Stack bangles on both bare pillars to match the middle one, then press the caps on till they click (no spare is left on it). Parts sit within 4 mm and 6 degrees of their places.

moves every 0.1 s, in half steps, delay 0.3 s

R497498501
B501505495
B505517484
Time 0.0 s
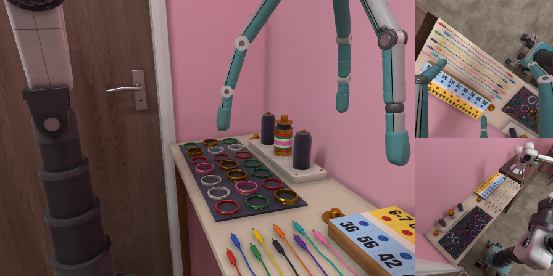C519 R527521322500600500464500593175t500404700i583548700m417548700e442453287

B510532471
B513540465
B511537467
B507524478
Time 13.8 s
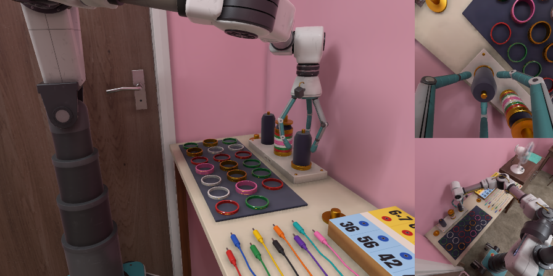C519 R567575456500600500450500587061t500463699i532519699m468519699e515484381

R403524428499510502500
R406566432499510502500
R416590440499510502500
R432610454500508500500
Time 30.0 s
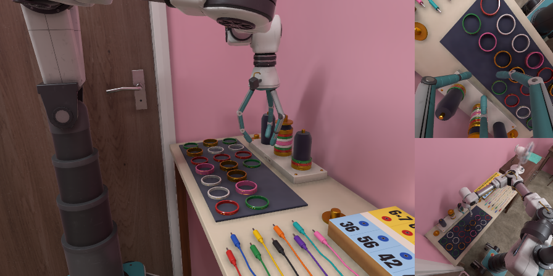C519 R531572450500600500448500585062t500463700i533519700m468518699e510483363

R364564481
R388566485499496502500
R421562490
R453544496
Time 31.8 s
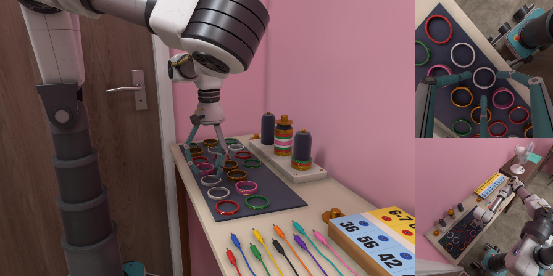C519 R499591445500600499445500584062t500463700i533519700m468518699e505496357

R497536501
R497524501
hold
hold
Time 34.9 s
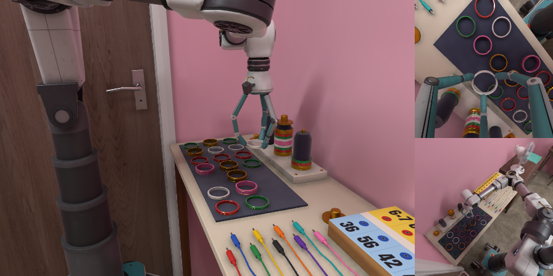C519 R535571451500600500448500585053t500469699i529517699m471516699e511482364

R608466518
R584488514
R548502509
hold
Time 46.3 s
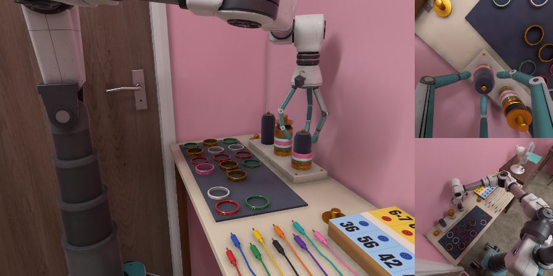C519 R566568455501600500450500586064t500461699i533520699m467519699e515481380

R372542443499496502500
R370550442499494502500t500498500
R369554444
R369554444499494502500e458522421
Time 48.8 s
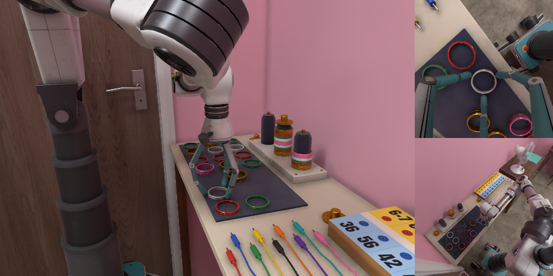C519 R503597426500600500441500581062t500462699i532518699m468518700e495495341

Rt500505500
Rt500505500i496498500m504498500
Rt500501500i498499500m502499500
Rt500505498i492495498m508496498
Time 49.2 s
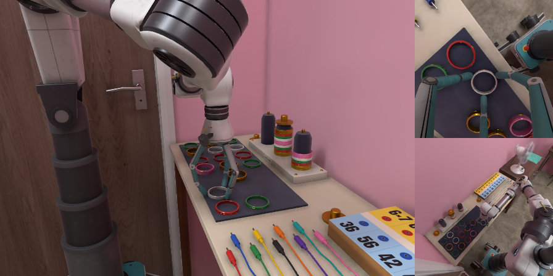C519 R503597427500600500441500581057t500466700i531518699m469517699e495495341

Rt500510498i486492497m514492497
Rt500513497i483490496m517491496
Ri484491496m516491496
hold
Rt500511498
hold
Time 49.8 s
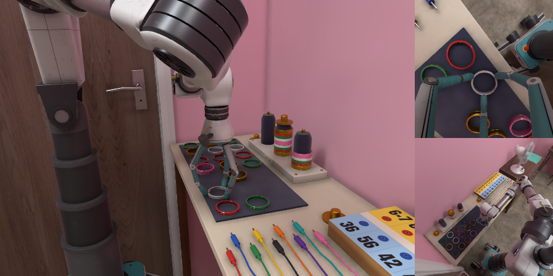C519 R503597427500600500441500581053t500469699i529517699m471517699e495495341

hold
R505472504500502500500e504480495
R516444510
R543418522500504500500
R570410536500504500500
R596414547500506500500
R610422555
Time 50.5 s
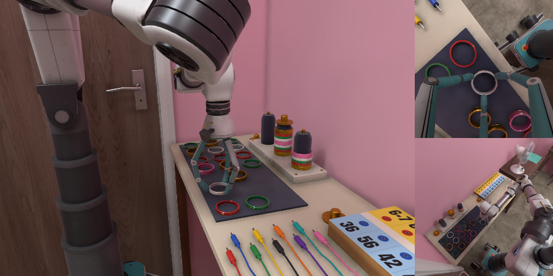C519 R505593427500600500442500581053t500469699i529517699m471517699e496493341

R617428558498504499500
R619432558498504499500e544460565
R621432559498506499500
R621432559
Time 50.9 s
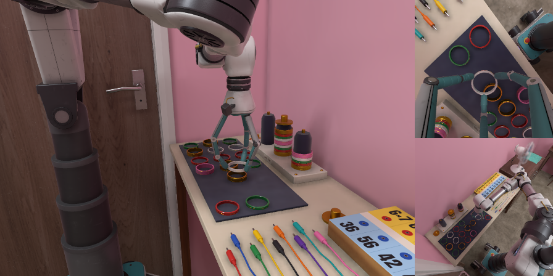C519 R520580434500600500444500583053t500469699i529517699m471517699e501487346

R619432558501506498500
R619434558
R621438559501504498500
R617444558501504498500e530476594
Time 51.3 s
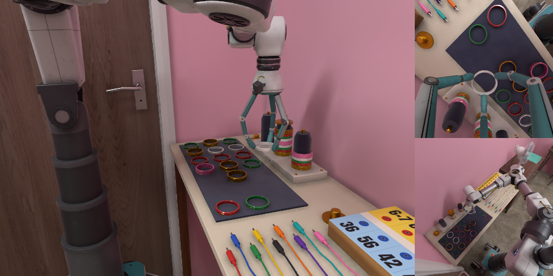C519 R539570443499600499446500584053t500469699i529517699m471517699e509481357

R600466551501506498500e522486585
R577486539e517492570
R545502523
hold
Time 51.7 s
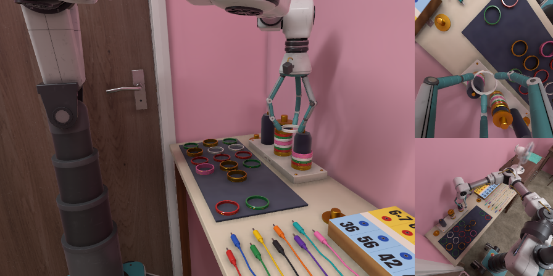C519 R559561452500600500448500586053t500469699i529517699m471517699e514477371

hold
hold
hold
R497520501
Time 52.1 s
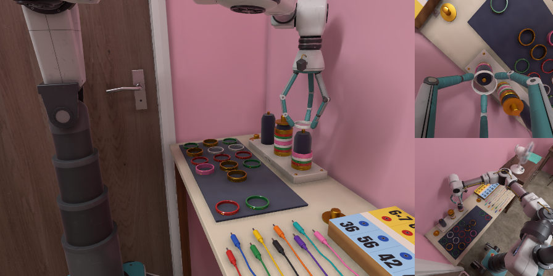C519 R567560456500600500450500586053t500469699i529517699m471517699e516476380

R496544501
R496568501
R496580501
R496580501
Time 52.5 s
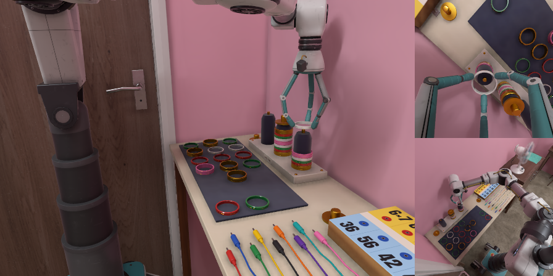C519 R567562456500600500450500586053t500469699i529517699m471517699e516476380

R496574501500500500500t500508498i488493497m512493497
R496550501t500503499i496498499m504498499
R498528499t500499500i501500500m499500500
Rt500499500i501501500m499501500
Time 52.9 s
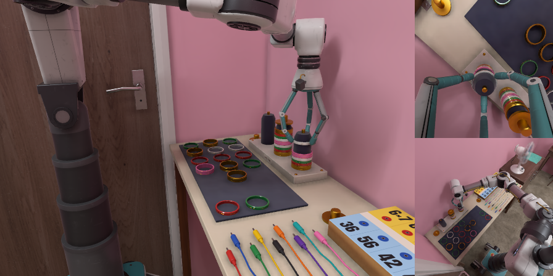C519 R567574456500600500450500586053t500469699i529517699m471517699e515482381

Rt500498500i501501500m499501500
Rt500498500i502501500m498501500
Rt500496500i503502500m497502500
Rt500496500
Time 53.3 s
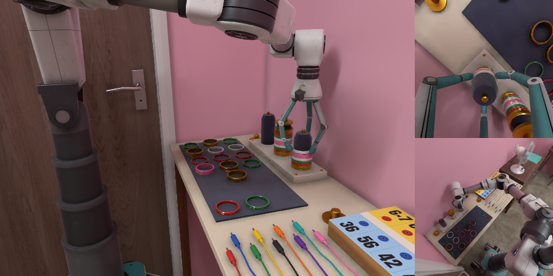C519 R567579456500600500450500586057t500467699i531518699m469518699e515486382

Rm498501500
Rt500498500
hold
hold
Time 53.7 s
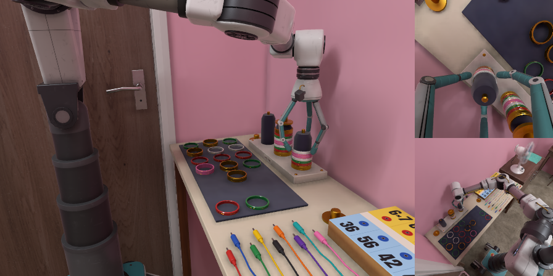C519 R567579456500600500450500586064t500462699i533520699m467520699e515486382

Rt500499501
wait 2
R497472501
R497442501t500502500i499499501m501499501e506466496
R496406501500502500500t500505499i495497499m505497499
R488388491t500502500i499499500m501499500
R467398469
R444426443500502500500
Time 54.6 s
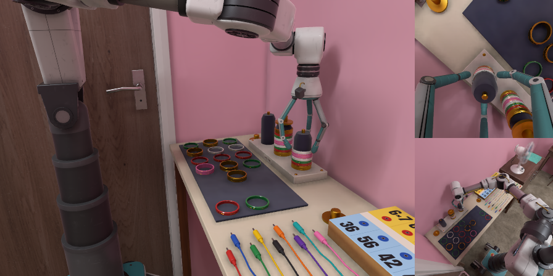C519 R567576456500600500450500586065t500461700i533520699m466520699e515484382

R426472422
R416510414499504502500
R411538410e461510396
R411552410
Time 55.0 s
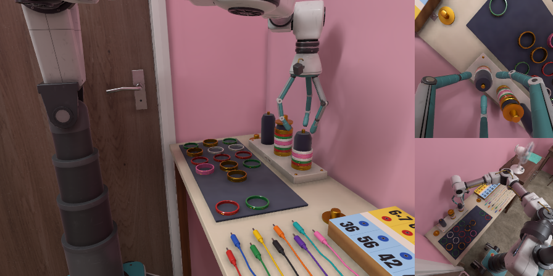C519 R563561452500600500451500587062t500463700i532519699m468519699e515476374

R411554410499502502500
R411556410500502500500
R411558410
R414564414500502500500
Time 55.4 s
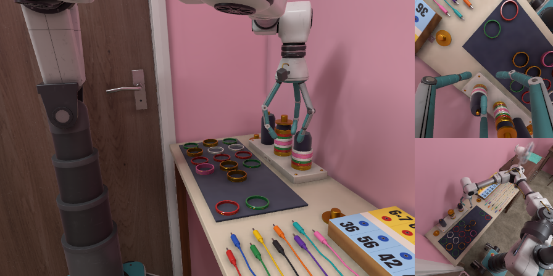C519 R550565438500600500452500588062t500463700i532519699m468519699e509477357

R421574420
R430582430499502502500
R448582449
R467572469500504500500
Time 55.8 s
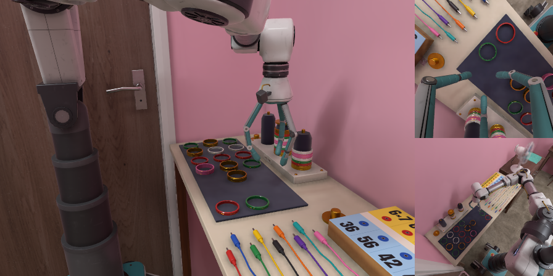C519 R537574423500600500453500588062t500463700i532519699m468519699e500481342

R483548488
hold
hold
R497500501
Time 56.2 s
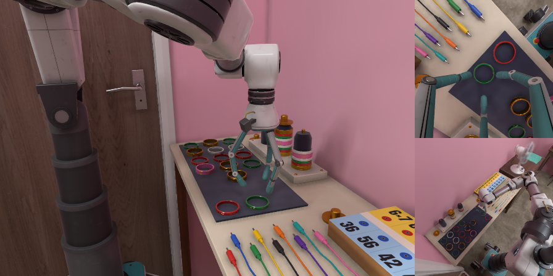C519 R528587414500600500454500589062t500463700i532519699m468519699e493486334

hold
hold
R498512499e503498503
R500526500
R500536500
